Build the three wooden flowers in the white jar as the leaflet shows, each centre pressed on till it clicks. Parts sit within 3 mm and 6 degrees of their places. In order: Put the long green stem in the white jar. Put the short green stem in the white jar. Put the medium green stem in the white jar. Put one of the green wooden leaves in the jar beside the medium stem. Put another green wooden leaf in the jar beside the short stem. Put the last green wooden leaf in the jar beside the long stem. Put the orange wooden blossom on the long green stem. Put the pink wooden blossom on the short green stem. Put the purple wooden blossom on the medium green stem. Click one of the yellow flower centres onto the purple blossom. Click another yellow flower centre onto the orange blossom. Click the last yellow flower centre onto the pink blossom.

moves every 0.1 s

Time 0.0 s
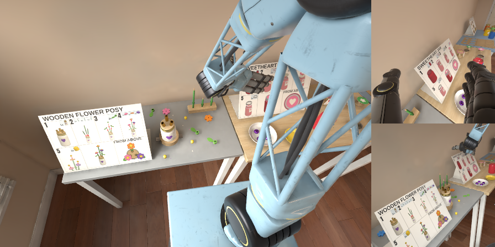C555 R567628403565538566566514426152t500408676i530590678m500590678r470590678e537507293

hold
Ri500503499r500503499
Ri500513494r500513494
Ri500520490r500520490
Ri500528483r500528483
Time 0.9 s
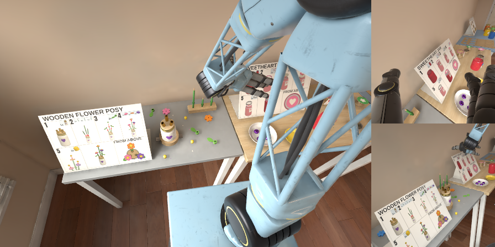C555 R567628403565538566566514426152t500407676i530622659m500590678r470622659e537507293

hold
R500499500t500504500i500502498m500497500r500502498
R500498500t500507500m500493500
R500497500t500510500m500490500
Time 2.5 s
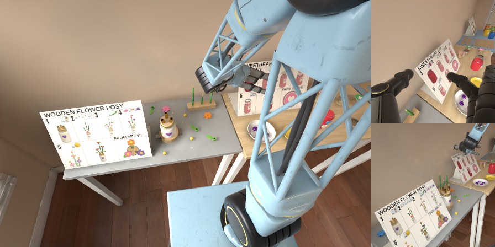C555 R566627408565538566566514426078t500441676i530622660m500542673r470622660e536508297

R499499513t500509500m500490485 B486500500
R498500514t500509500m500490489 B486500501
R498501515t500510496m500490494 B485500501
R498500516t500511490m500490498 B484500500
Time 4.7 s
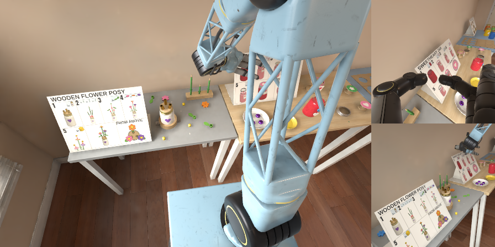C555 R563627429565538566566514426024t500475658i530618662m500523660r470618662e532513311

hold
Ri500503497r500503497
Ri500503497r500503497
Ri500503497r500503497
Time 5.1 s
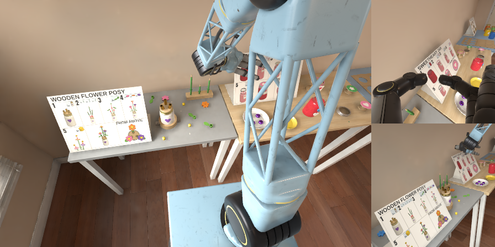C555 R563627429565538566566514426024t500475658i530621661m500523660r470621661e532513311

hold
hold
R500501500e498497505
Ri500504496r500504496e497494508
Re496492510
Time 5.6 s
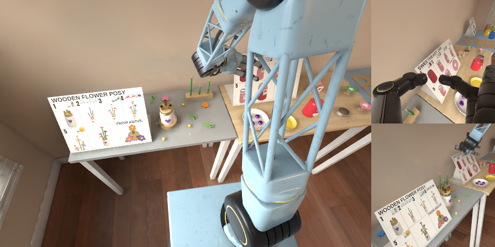C555 R563629429565538566566514426024t500475658i530622659m500523660r470622659e531514313

Re496491512
Ri500503497r500503497e496490513
Re495490515
R500501500r500503497e494489516
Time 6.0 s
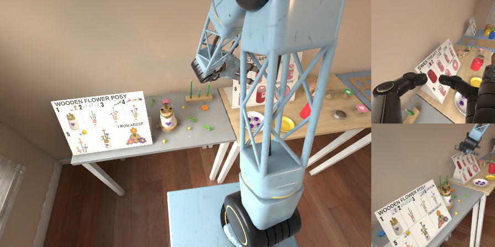C555 R563636429565538566566515426024t500475658i530622660m500523660r470622660e529516318

Ri500503497r500503497e494488517
Re494489517
Re495489517
Rr500503497e495490517
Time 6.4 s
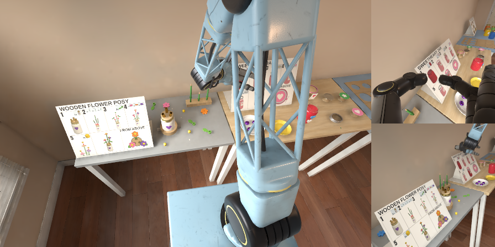C555 R563645429565538566566515426024t500475658i530621661m500523660r470621661e527520326

Ri500503497e494490517
Re494490517
Rr500503497e495491515
Ri500503497e496493513
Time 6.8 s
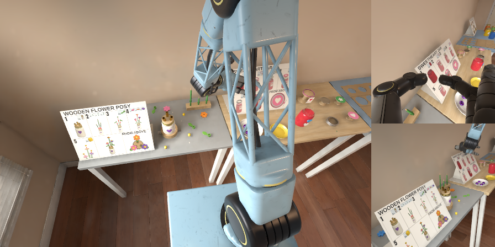C555 R563654429565538566566515426024t500475658i530620661m500523660r470619662e524525333

Rr500503497e497494511
R500499500i500503497r500503497e497495508
R500499500i500503497r500503497e498496506
Ri500503497r500503497e499497503
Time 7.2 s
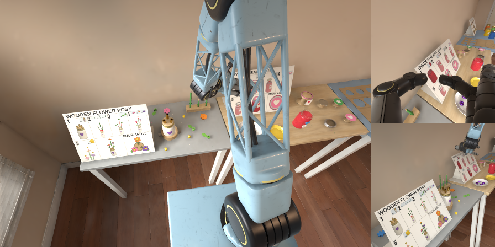C555 R563659429565538566566514426024t500475658i530618663m500523660r470617664e523528337

Ri500503497
Rr500505496
Ri500505496
Rr500505496
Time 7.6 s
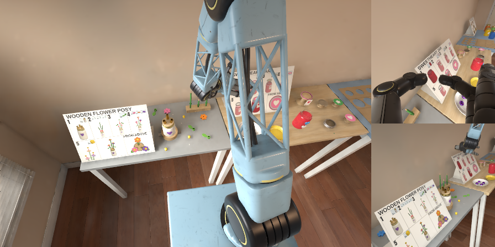C555 R563659429565538566566514426024t500475658i530616664m500523660r470619662e523528337

Rr500505496
Ri500505496r500504496
R498502500i500505496
R495505501499499500500r500504496
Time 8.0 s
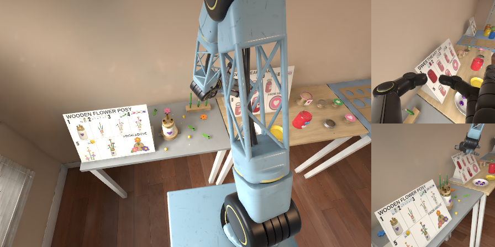C555 R563659429565538566566514426024t500475658i530622660m500523660r470621660e523528338

R488512502497498500500
R481519502495497501500i500502498
R473527503494496501500
R467533504493496501500
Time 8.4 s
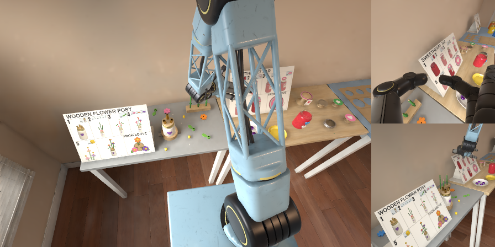C555 R555668430562543566569510428024t500475658i530623659m500523660r470621660e519532342

R464538506492495502500
R462540506491494502500
R462540506492493502500
R461541506492493503500
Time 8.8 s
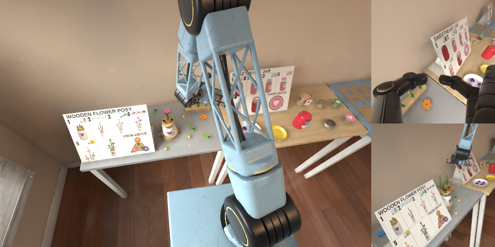C555 R538685433556552565575504433024t500475658i530623659m500523660r470621660e512542350

R462541507491493503500
R462541507491492503500r500505496
R463540508491491503500
R465540509491491503500r500503497
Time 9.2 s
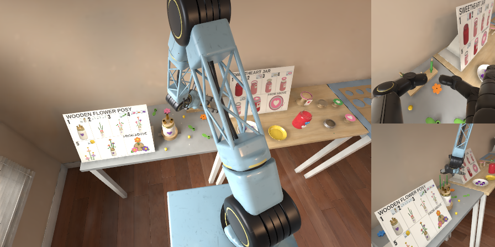C555 R521704436547562563581498442024t500475658i530623659m500523660r470624657e507553358

R468537509491491504500
R471534509492491504500
R477527508493492503500
R483520506494493503500
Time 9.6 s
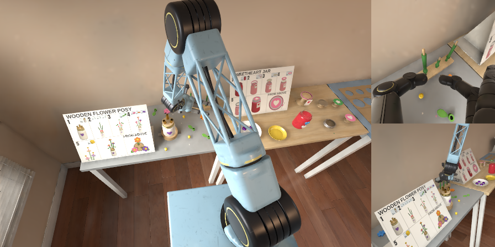C555 R508719440537571560588495453024t500475658i530623659m500523660r470625657e504562364

R490512504497495503500
R496507502498497502500
R498503501
hold
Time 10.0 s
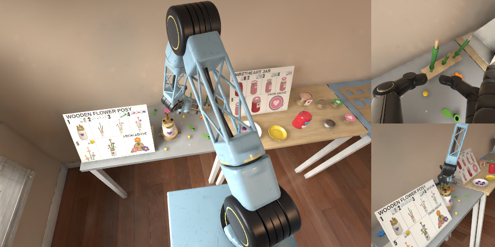C555 R505723441532574559590495457024t500475658i530623659m500523660r470625657e505564366

hold
hold
hold
hold
R501500502
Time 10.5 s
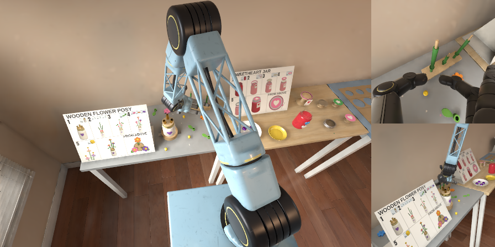C555 R505723441532574559590496457024t500475658i530623659m500523660r470625657e505564366

R502502504
R504504508
R505505511
R506507513
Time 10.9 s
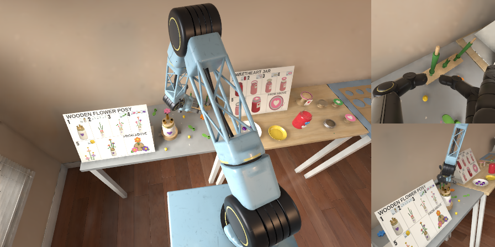C555 R507725445532574559590495457024t500475658i530623659m500523660r470625657e506566368

R506508513
R506507512
R505505510
R503503506
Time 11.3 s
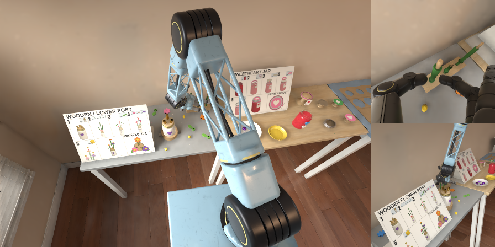C555 R509727450532574559590496457024t500475658i530623659m500523660r470625657e507570370

R502502503500500499500
hold
hold
hold
Rt500504500i500502498m500497500
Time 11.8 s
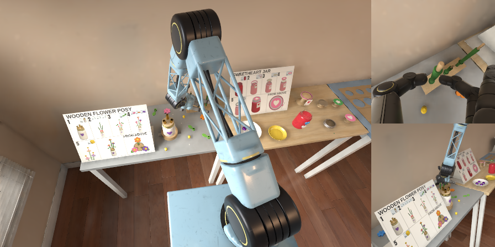C555 R510728451532574559590495457024t500475658i530623659m500523660r470625657e507570371

Rt500505500m500495500
Rt500505500
Rt500504500m500495500
Rt500503500m500495500
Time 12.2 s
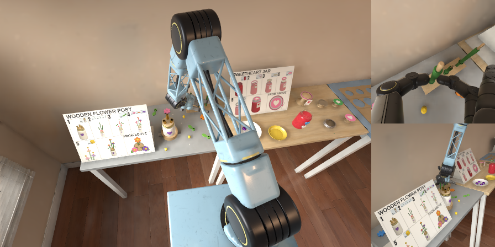C555 R510728451532574559590495457013t500481658i530622659m500517660r470625657e507570371

Rt500503500m500495500
Rt500504499m500495500
Rt500504499m500495500
Rt500500499m500498499
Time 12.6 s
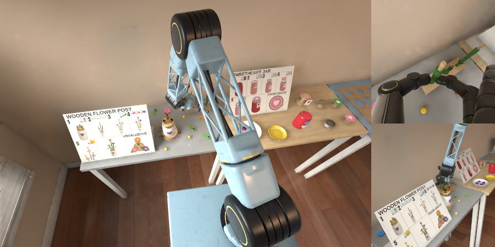C555 R510728451532574559590495457007t500483658i530622659m500513660r470625657e507570371

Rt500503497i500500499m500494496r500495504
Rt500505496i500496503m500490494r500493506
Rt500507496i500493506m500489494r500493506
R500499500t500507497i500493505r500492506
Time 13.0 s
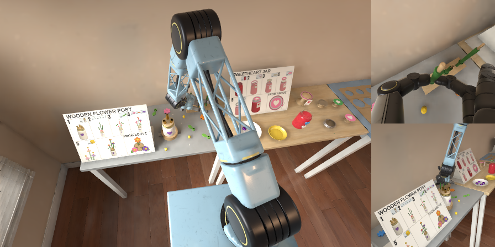C555 R510728451532574559590495457005t500483657i530614666m500511659r470618662e507570371

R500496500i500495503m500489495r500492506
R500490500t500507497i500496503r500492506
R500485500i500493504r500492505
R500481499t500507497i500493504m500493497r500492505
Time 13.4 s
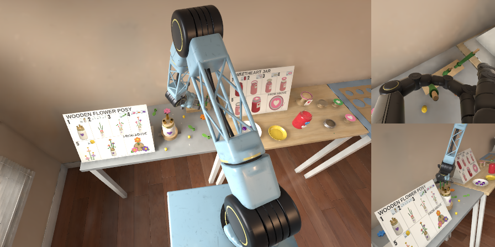C555 R510723451532574559590495457000t500487656i530607671m500504656r470608669e508568369

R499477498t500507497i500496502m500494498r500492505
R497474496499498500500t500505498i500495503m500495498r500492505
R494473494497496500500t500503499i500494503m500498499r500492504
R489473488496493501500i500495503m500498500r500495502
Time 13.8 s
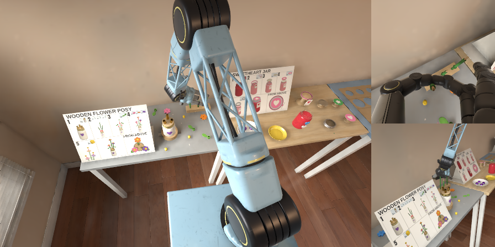C555 R508712449530575558592494461000t500488657i530600674m500505658r470599675e509558364

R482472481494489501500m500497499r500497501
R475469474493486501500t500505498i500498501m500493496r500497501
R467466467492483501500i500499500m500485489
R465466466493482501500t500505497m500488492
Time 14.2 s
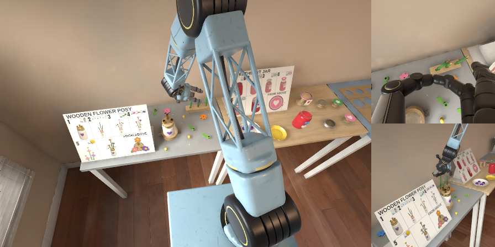C555 R496699438516581556598492483000t500489657i530598675m500507660r470595676e513544353

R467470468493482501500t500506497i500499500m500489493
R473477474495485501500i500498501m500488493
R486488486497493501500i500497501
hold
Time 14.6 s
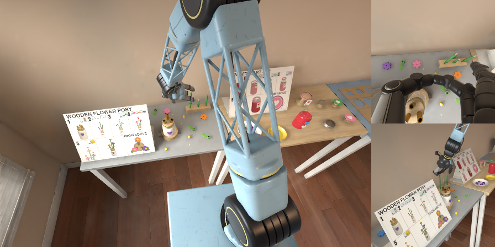C555 R487691430506584553600493500000t500490656i530595676m500507660r470595676e515534343

hold
Rt500504499i500494502m500491495r500494503
Rt500499500i500493503m500498498r500492503
R501501500t500498501i500498501m500499499r500498501
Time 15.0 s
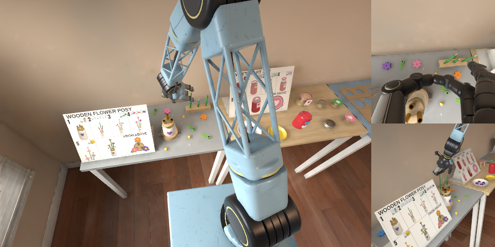C555 R487691429506585553600493500000t500489657i530590678m500508661r470590678e515534343

R502504502501501500500t500494501i500512495m500505499r500512495
R505509503502504499500t500488502i500525487m500512500r500528485
R509517506503507499500t500486503i500525486m500515500r500522488
R514527509505511499500t500490500r500516489
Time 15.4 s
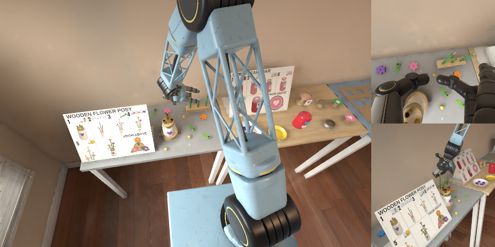C555 R491697432511583555599492492019t500478659i530614666m500520660r470614666e514537346

R520537513508514498500i500512491r500511491
R522542515510516498500m500502500r500510492
R522542516511516498500
R520538515511514499500i500505496
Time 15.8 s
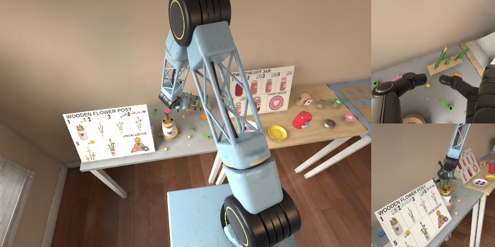C555 R500714438527575561594492468026t500475657i530621660m500523660r470624658e508554359

R516530512510511499500t500501501m500499500
R512521510508508499500
R507513506505505499500t500501500
R504507504503503500500
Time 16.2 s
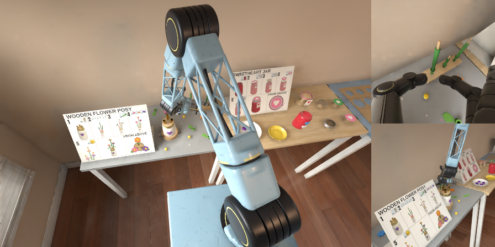C555 R505722442534568565590495457024t500475658i530625657m500523660r470624657e504566367

hold
R501500500
hold
hold
R501501502
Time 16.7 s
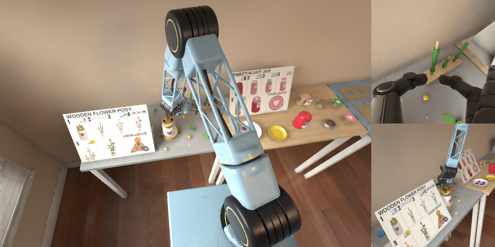C555 R505723443534568565590496457024t500475658i530625657m500523660r470624657e504567368

R503503505
R505505510
R507506514
R507507514499500500500
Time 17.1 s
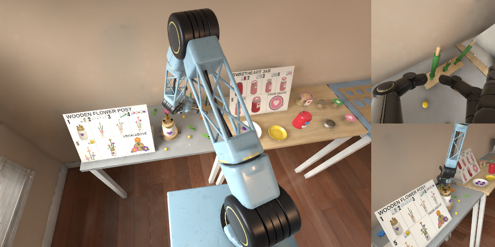C555 R508725447535568565590496457024t500475658i530625657m500523660r470624657e505570369

R507507512
R505504509
R503502505
R501501502
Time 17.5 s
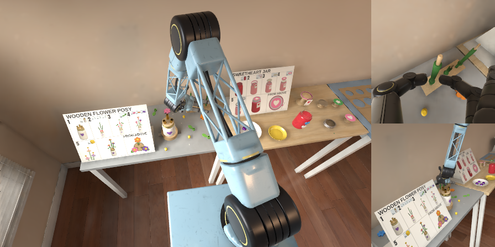C555 R509727451535568564590495457024t500475658i530625657m500523660r470624657e507572371

R501500501
hold
hold
Rt500501500m500498500
Rt500504500m500495500
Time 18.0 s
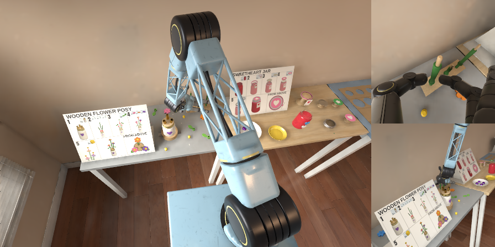C555 R509727451534568564590495457023t500476658i530625657m500522660r470624657e507572372

Rm500495500
Rt500504500m500495500
Rt500504500m500495500
Rm500495500
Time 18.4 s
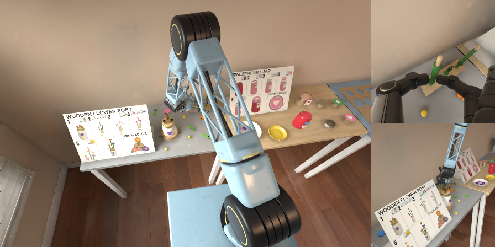C555 R509727451534568564590495457012t500480658i530625657m500515660r470624657e507572372

Rt500504500m500495500
Rt500504500m500495500
Rt500504500m500494500
Rt500501498i500498501m500496497r500499501
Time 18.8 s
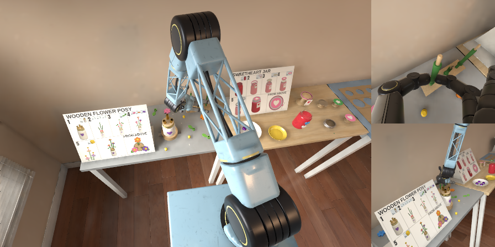C555 R509727451534568564590495457006t500483659i530625657m500512662r470624657e507572372

Rt500504497i500494505m500491494r500495504
Rt500506495i500493506m500488491r500492506
Ri500492506m500489493r500493506
R500497500t500507497i500492506m500488494r500492506
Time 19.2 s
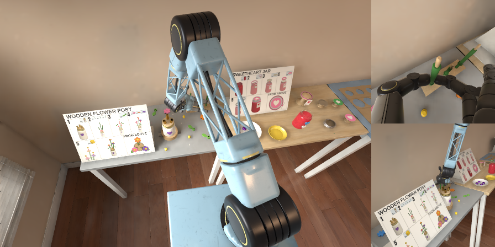C555 R509727451534568564590495457004t500483657i530616664m500511659r470618663e507572372

R500494500t500507497i500492506r500492506
R500488500i500492505r500492506
R500483500i500492505r500492505
R500478499i500492505r500492505
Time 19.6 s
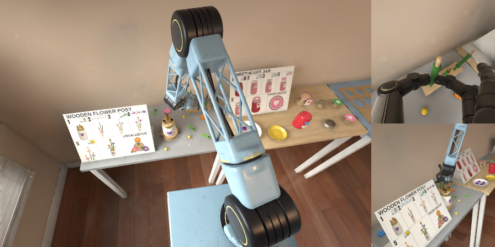C555 R509721451534568564590495457004t500483657i530607670m500511660r470607671e508568370

R499476499499499500500i500492505r500496503
R496475496498497500500i500492505r500495502
R492474492497495500500i500494503r500498501
R485472485495492500500r500502498
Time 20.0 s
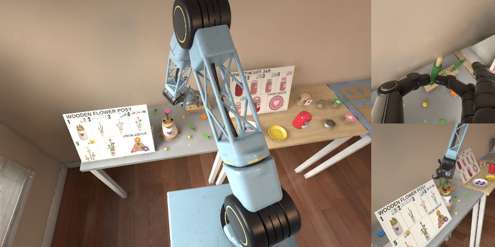C555 R507710448530571564593494463004t500483657i530598675m500511660r470599676e510558364

R479470480493488501500
R474468475492485501500i500498501
R471468471492483501500
R468469468493482501500
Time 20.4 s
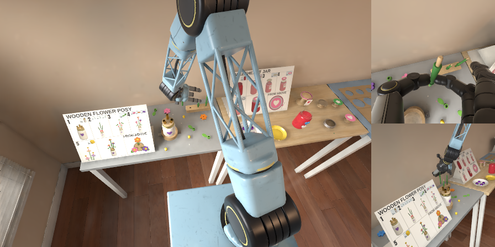C555 R496698438517577562598492482004t500483657i530596676m500511660r470601675e513543351

R467470467493482502500
R467473468494482502500
R468476469495482502500
R472483471496483503500
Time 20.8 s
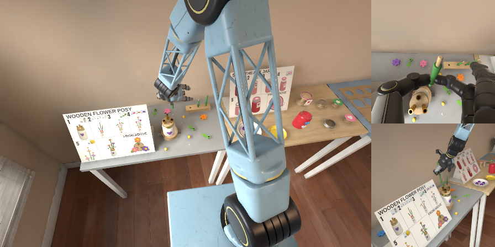C555 R480685422497582557599495513004t500483657i530596676m500511660r470601674e517530338

R477489475497485503500
R484495482498489502500
R489499488499492502500
R494502493
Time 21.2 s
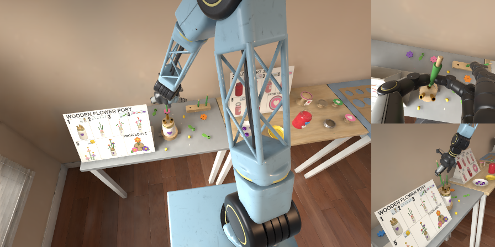C555 R473683415486583555596497528004t500483657i530595676m500511660r470601674e521526334

R499503497499498501500
hold
R500501500
hold
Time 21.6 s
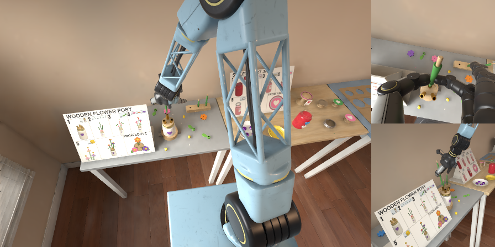C555 R473684415485583554596498529004t500483657i530595676m500511660r470601674e522527335

hold
hold
R500502500
R500504499
R501505499
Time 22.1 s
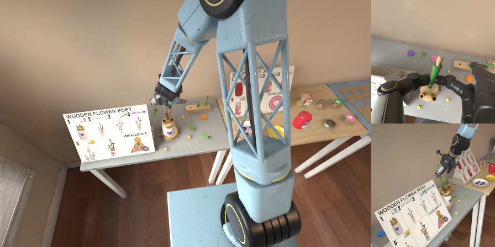C555 R473685414485583554596498529004t500483657i530595676m500511660r470601674e522527336

R501505499
R500505499500500499500
R499505499
R499505498
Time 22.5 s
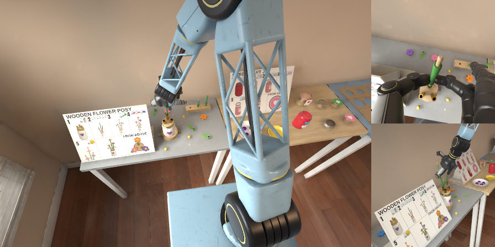C555 R473687414486583554596497529004t500483657i530595676m500511660r470601674e522529338

R501505498
R501505499
R500505499
R500505499
